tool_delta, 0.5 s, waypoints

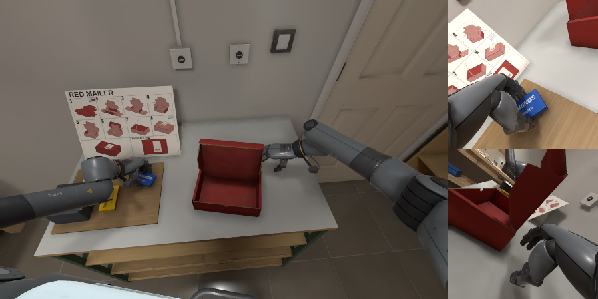R 176 660 467, -26 96 6, -94 -26 22, 62, tips 17 8 124, 27 86 125, 6 86 125, -16 86 121. L -325 677 424, 0 100 0, -30 0 -95, 45, tips 16 -17 123, 26 -78 125, 6 -78 125, -15 -78 121. Base. Head 9 50. Camera 1514, 0 77 64, 100 0 0

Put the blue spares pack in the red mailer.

R500500500500500500501t500500500i500500500m500500500r500500500 L514504406500500499485t502481497i499511499m500504499r501502499 B500500500 E500500
